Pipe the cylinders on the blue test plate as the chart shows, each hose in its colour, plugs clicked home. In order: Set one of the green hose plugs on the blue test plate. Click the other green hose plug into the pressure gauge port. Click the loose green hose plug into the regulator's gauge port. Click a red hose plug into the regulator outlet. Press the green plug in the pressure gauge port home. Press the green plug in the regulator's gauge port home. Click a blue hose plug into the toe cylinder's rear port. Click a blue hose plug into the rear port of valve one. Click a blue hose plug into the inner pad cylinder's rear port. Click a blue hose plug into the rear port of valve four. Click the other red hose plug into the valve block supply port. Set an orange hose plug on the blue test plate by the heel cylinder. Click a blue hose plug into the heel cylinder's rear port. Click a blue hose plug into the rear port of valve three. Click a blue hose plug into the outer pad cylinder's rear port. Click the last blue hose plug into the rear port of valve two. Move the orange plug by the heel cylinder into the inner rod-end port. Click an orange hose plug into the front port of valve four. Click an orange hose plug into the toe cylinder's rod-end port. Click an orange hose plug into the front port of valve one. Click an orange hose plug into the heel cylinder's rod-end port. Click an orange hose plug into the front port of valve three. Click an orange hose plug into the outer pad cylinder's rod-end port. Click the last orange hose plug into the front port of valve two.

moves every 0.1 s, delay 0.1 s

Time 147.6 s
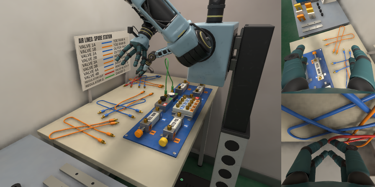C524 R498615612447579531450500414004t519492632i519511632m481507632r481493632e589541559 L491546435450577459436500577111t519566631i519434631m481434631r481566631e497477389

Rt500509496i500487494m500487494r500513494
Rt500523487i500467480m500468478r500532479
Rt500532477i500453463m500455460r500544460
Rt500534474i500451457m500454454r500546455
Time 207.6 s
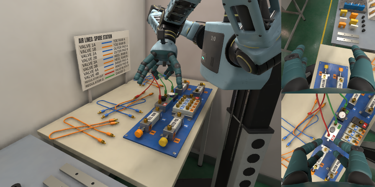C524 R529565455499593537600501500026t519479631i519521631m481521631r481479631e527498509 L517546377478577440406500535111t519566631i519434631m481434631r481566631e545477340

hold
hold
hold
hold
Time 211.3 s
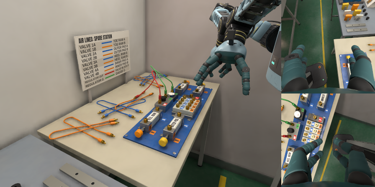C524 R591561446505594533598501481026t519479631i519521631m481521631r481479631e610498499 L562546368463577448419500558111t519566631i519434631m481434631r481566631e579477326

R474500561503469506500
R473500565505465507500
R473500566507462507500
R472502566510461507500
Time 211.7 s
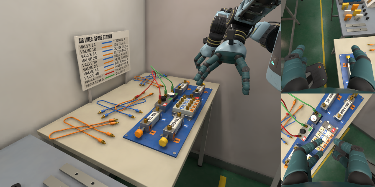C524 R581561466488594533599507515026t519479631i519521631m481521631r481479631e624503512 L562546369463577448419500558111t519566631i519434631m481434631r481566631e579477326

R472505566512461507500
R473514565514462508500
R475525563515463508500
R479542555516465508500
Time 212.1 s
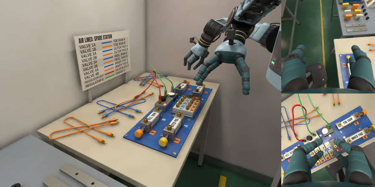C524 R571564488467588534582510556026t519479631i519521631m481521631r481479631e642512522 L562546369463577448419500558111t519566631i519434631m481434631r481566631e579477326

R484557544516468507500
R490565530515474506500e524522503
R496565517512480505500e511516501
R499553508508487504500
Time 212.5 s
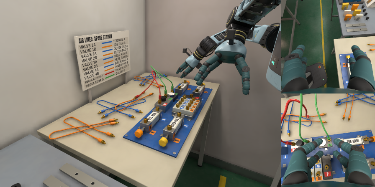C524 R565582502449580533558503581026t519479631i519521631m481521631r481479631e655522525 L562546369463577448419500558111t519566631i519434631m481434631r481566631e579477326

R501538502
R501521500
hold
hold
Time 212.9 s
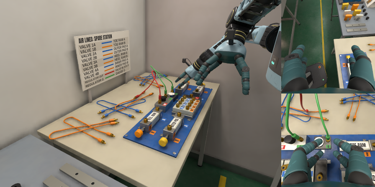C524 R564594504445576533551500586026t519479631i519521631m481521631r481479631e655524525 L562546369463577448419500558111t519566631i519434631m481434631r481566631e579477326

hold
hold
R500501499i500499500m500499500
R498504500t500506498i500489497m500489497r500510497
R495508502t500503500i500497500m500498500r500503500
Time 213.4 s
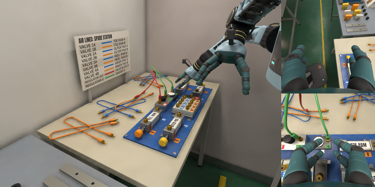C524 R564595504445576533551500586026t519479631i519521631m481521631r481479631e655525525 L562546369463577448419500558111t519566631i519434631m481434631r481566631e579477326

R493512503t500509497i500486495m500486495r500515495
R491516505t500498501i500502501m500502501r500498501
R490519505t500498501i500504501m500503501
R489518506
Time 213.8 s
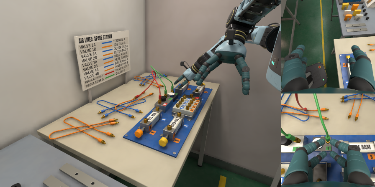C524 R562599505445576533551500586012t519484630i519513629m481513629r481487629e652525524 L562546369463577448419500558111t519566631i519434631m481434631r481566631e579477326

R490517505i500504501
R492512504
R495509502
Rm500501500
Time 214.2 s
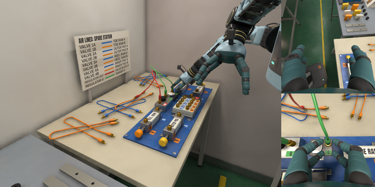C524 R558605507445577533551500586020t519482631i519518631m481518631r481482631e647526524 L562546369463577448419500558111t519566631i519434631m481434631r481566631e579477326

hold
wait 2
R500501499t500504500i500496500m500496500r500504500
R500503499
Rt500504500i500496500m500496500r500504500
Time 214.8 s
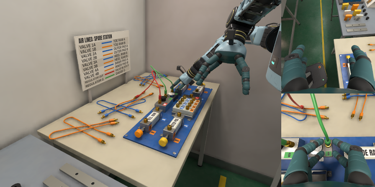C524 R558606508444576533551500586020t519482631i519518631m481518631r481482631e646526524 L562546369463577448419500558111t519566631i519434631m481434631r481566631e579477326

Rt500504500i500496500m500496500r500504500
Rt500502500i500496500m500496500r500504500
Rt500499500i500501500m500496500r500504500
Ri500501500m500496500r500504500
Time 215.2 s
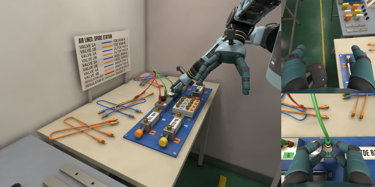C524 R558607508444576533551500586012t519486631i519514631m481513631r481487631e645527524 L562546369463577448419500558111t519566631i519434631m481434631r481566631e579477326

Rm500496500r500504500
Rm500496500r500504500
Rm500496500r500504500
Rm500496500r500504500
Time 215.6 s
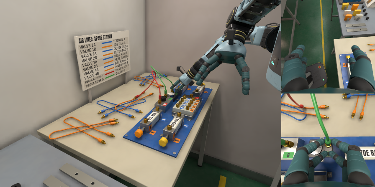C524 R558607508444576533551500586015t519484631i519515631m481509631r481492631e645527524 L562546369463577448419500558111t519566631i519434631m481434631r481566631e579477326

Rt500512495i500481492m500483491r500517491
Rt500505500i500495500m500497500r500503500
Rt500503499i500495498m500494497r500506497
Rt500515493i500476487m500476485r500524485
R501502499500500502500t499527484i500460471m500461468r500539468
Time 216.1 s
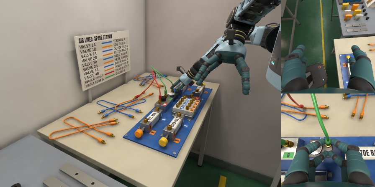C524 R558607508444576533551500586011t519486631i519514631m481507631r481494631e645527524 L562546369463577448419500558111t519566631i519434631m481434631r481566631e579477326

R501504499501500504500t499531480i500456463m500457460r500542460
R502505499501500504500
R502506499t500529481
R502507499e499507499
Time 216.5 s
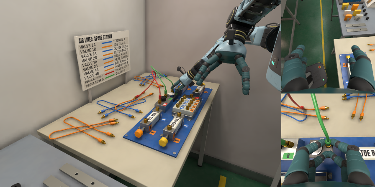C524 R557607508442574533551501586008t518488629i519512630m481505630r481496630e646527524 L562546369463577448419500558111t519566631i519434631m481434631r481566631e579477326

R501508500e501507500
hold
R501505500
R501502499
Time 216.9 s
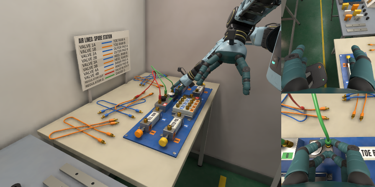C524 R558608508441573534551501586007t519488629i519512630m481505630r481496630e646529524 L562546368463577448419500558111t519566631i519434631m481434631r481566631e579477326

R501500499
hold
R501500499
hold
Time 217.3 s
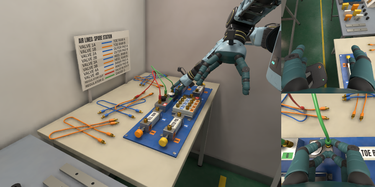C524 R558608508441574534551501586007t519488629i519512630m481505630r481496630e647529524 L562546369463577448419500558111t519566631i519434631m481434631r481566631e579477326

hold
Rt500515493i500474486m500475484r500525484
R501500499t501500500i500499500m500501500r500501500
Rt500498500i500502500m500502500r500498500
Rt500496500i500504500m500504500r500496500
Rt499492500i500508500m500512500r500486500
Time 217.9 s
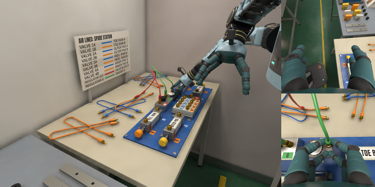C524 R558608508441574534551501586011t519486630i519514631m481507631r481494631e647529524 L562546369463577448419500558111t519566631i519434631m481434631r481566631e579477326

Rt500489501i500509500m500512500
Rt500494501i500505500m500511500r500489500
Rt500500501r500494500
Rr500495500
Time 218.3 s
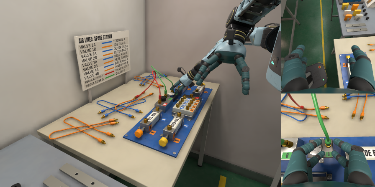C524 R558608508442574533551501586029t519477630i519522631m481518631r481483631e647529524 L562546369463577448419500558111t519566631i519434631m481434631r481566631e579477326

Rt500502500r500495501
R501498499r500495501
R502497498r500495501
R506491496r500494501
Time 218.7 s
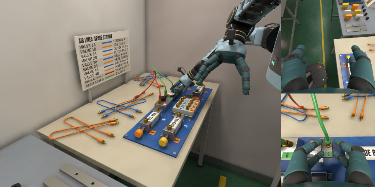C524 R558608508442574533551501586026t519479631i519522631m481521631r481481630e647529524 L562546369463577448419500558111t519566631i519434631m481434631r481566631e579477326

R511482493
R515465491499500499500r500497501
R516444491497500496500r500501500
R512427493494500489500r500502500
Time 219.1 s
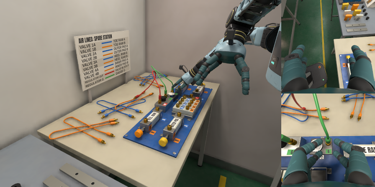C524 R560603506442574533551501586026t519479631i519522631m481521631r481476631e651528524 L562546369463577448419500558111t519566631i519434631m481434631r481566631e579477326

R508419496491500481500
R504420496488500477500r500502500
R501426496487499477500
R500438496489499481500e479476497
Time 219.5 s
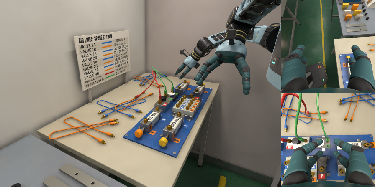C524 R564579505455585527552500586026t519479631i519522631m481521631r481478631e656522525 L562546369463577448419500558111t519566631i519434631m481434631r481566631e579477326

R501454496492499486500
R501470497
R501484498498500496500
hold
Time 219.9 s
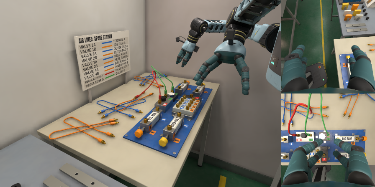C524 R564562504470594517551500586026t519479631i519522631m481521631r481479631e651516524 L562546369463577448419500558111t519566631i519434631m481434631r481566631e579477326

R501497499
hold
hold
R499504494501499501500
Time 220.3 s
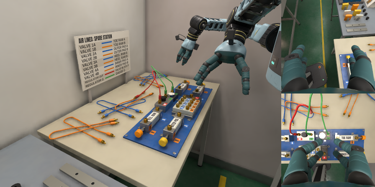C524 R564561504472594517551500586026t519479631i519522631m481521631r481479631e650516524 L562546369463577448419500558111t519566631i519434631m481434631r481566631e579477326

R495510489502498503500
R490521479504496507500
R484532470507495512500
R480544460509493518500
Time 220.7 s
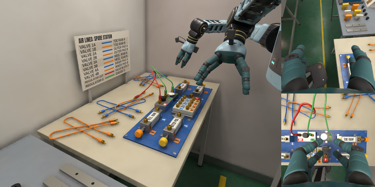C524 R562565500467593519549500587026t519479631i519522631m481521631r481479631e649516524 L562546369463577448419500558111t519566631i519434631m481434631r481566631e579477326

R477551453510491522500
R478553453509491520500
R481550457506492516500e463514491
R487541469503494511500
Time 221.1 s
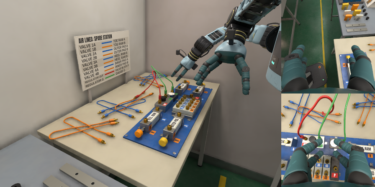C524 R554581487447581525542499591026t519479631i519522631m481521631r481479631e641520523 L562546369463577448419500558111t519566631i519434631m481434631r481566631e579477326

R493530481
R498518490
R500508496
hold
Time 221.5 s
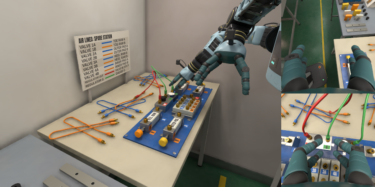C524 R551591481441577524538500592026t519479631i519522631m481521631r481479631e633523520 L562546369463577448419500558111t519566631i519434631m481434631r481566631e579476326

R501500499500500500500
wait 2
R499501500t500502500i500496499m500496499r500505499
R498503500t500511496i500483494m500483494r500518493
R495508502t500503499i500494499m500494499r500507498
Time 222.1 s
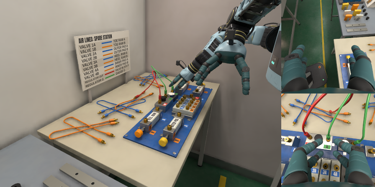C524 R550592481441577524538500592024t519480631i519520630m481519631r481481631e632524520 L562546369463577448419500558111t519566631i519434631m481434631r481566631e579477326

R493512503t500512496i500482493m500482493r500518492
R490516504t500495502i500507503m500507503r500492503
R489519504m500508503
R489518504t500493503
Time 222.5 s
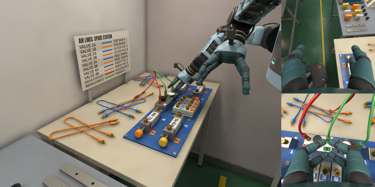C524 R548596482441577524538500592007t519487629i519510628m481510628r481491628e630525519 L562546369463577448419500558111t519566631i519434631m481434631r481566631e579477326

R490517504
R492513503i500502501
R495509502
hold
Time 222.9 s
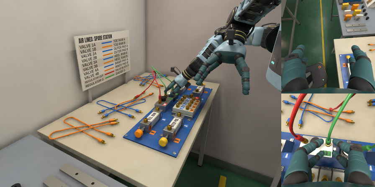C524 R544601483441577524538500592021t519482631i519518631m481518631r481482631e627527518 L562546369463577448419500558111t519566631i519434631m481434631r481566631e579476326

hold
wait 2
R501501500t500505500i500495500m500495500r500504500
R500503500
R500503500t500505500i500494500r500504500
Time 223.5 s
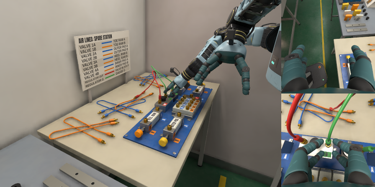C524 R544602484441577524538500592019t519483631i519518631m481518631r481482631e627528518 L562546369463577448419500558111t519566631i519434631m481434631r481566631e579476326

Rt500505500i500494500m500495500r500504500
Rt500499500i500499500m500495500r500504500
Rt500499500r500504500
Rm500495500r500504500
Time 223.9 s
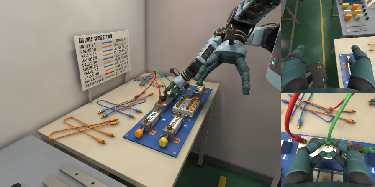C524 R543603484441577524538500592012t519487632i519515632m481511631r481487631e627528517 L562546369463577448419500558111t519566631i519434631m481434631r481566631e579476326

Rm500495500r500504500
Rm500495500r500504500
Rr500504500
Rr500504500
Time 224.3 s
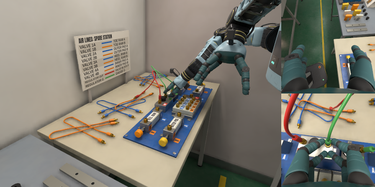C524 R543603484441577524538500592013t519485631i519515632m481506631r481491631e627528517 L562546369463577448419500558111t519566631i519434631m481434631r481566631e579477326

Rt500513494i500480491m500482490r500517491
Rt500525487i500463477m500466475r500533476
Rt500533478i500454461m500457458r500542460
Rt500531480i500456463m500459460r500541462
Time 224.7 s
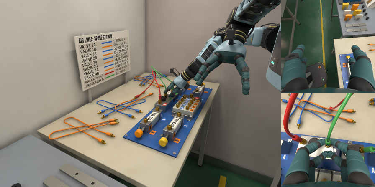C524 R543603484441577524538500592008t519488630i519512631m481504631r481495630e627528517 L562546369463577448419500558111t519566631i519434631m481434631r481566631e579477326

R501501499501500501500m500459460
R501503499502500502500t500528482i500458466m500461464r500538466
R501505499t500523487i500463474m500466473r500533474
R501506499t500518491i500470482m500473481r500526482
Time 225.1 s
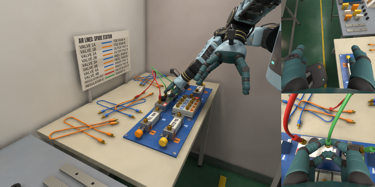C524 R543604484440576525538499592007t519489629i519512631m481504630r481495630e627529517 L562546369463577448419500558111t519566631i519434631m481434631r481566631e579476326

R501507499i500469481m500472480r500527481
R500507500t500521489i500465477m500468476r500531477
R500507500t500524487i500461472m500464471r500535473
R501505500t499527484i500458467m500461466r500538468
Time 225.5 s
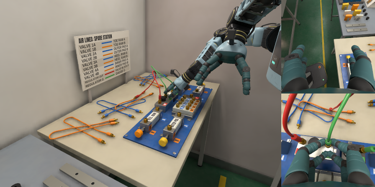C524 R543604484439575526538499592008t519489629i519512631m481504630r481494630e626530517 L562546368463577448419500558111t519566631i519434631m481434631r481566631e579477326

R501502500t499530481i500455462m500459460r500540462
R501500500
hold
hold
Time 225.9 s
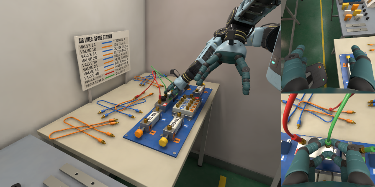C524 R543604484439575526538499592007t518489629i519512631m481504630r481495630e626530517 L562546369463577448419500558111t519566631i519434631m481434631r481566631e579477326

hold
R501500499t500523487i500463474m500466473r500533474
Rt500508497i500486494m500487493r500513494
Rt500499500i500501500m500501500r500499500
R501500500t500497500i500503500m500503500r500497500
R501500500t500495500i500505500m500505500r500495500
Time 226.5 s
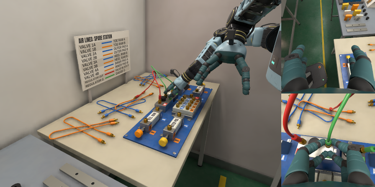C524 R543604484439575526538499592011t518487630i519514631m481506631r481493631e626529517 L562546369463577448419500558111t519566631i519434631m481434631r481566631e579477326

Rt500490501i500508500m500514500r500488500
Rt500490501r500488500
Rt500496501i500504500m500511500
Ri500501500r500495500
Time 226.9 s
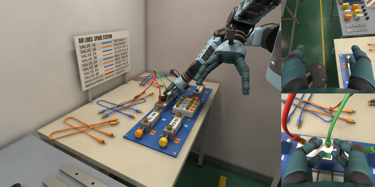C524 R543604484440575526538499592028t518478631i519521631m481517631r481483631e626529517 L562546369463577448419500558111t519566631i519434631m481434631r481566631e579477326

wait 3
R501499499
R502498499
R504494498
R510484495
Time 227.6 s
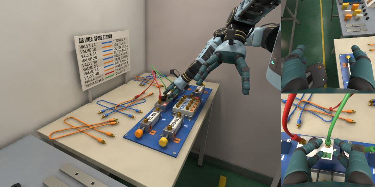C524 R543604484440575526538499592027t518479631i519522631m481521631r481480631e626529517 L562546369463577448419500558111t519566631i519434631m481434631r481566631e579476326

R515471493e510486506
R517450492e515478508 Le499502500
R515431494e518472507
R511417495
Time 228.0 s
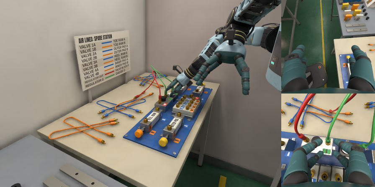C524 R547596482439575526538499593027t518479631i519522631m481521631r481480631e630526519 L562546369463577448419500558111t519566631i519434631m481434631r481566631e579477326

R507413497
R503417498
R501426498
R501443498
